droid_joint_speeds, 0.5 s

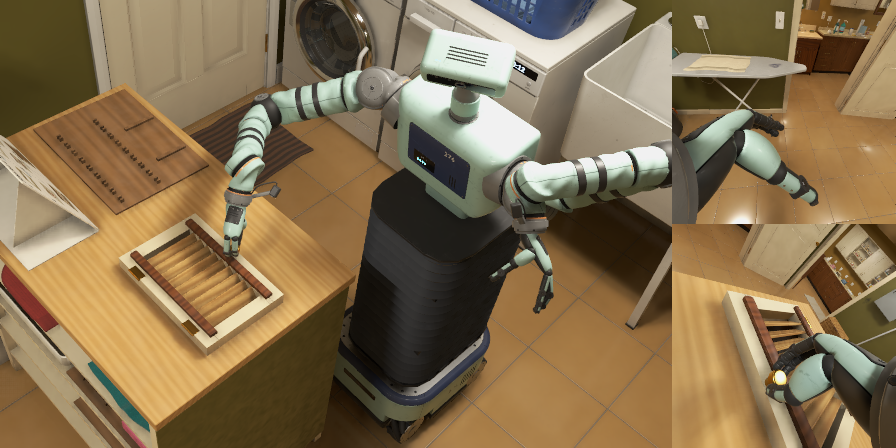R joints 48 55 -29 105 -145 83 171, 554 -209 57, -1 0 -100, 86 51 -1, 18, tips 12 22 104, 20 52 105, 6 54 105. L joints 50 143 -12 136 -110 98 -45, 371 397 355, 72 2 -69, 26 -93 25, 81, tips 13 10 103, 18 -89 104, 3 -89 105. Torso joints 199. Base. Camera 1316 741 1505, -51 -44 -74, -72 68 10

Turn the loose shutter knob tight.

[0.02, 0.02, 0.01, -0.11, 0.32, -0.10, -0.47, 0.74, -0.004, -0.013, 0.002, 0.003, 0.008, 0.002, 0.000, 0.013, 0.004, -0.01, 0.00, 0.00, 0.00, 0.00, 0.00, 0.00, 0.00, 0.000, 0.000, 0.000, 0.000, 0.000, 0.000, 0.000, 0.000, 0.000, 0.000, 0.000, 0.000, 0.000]
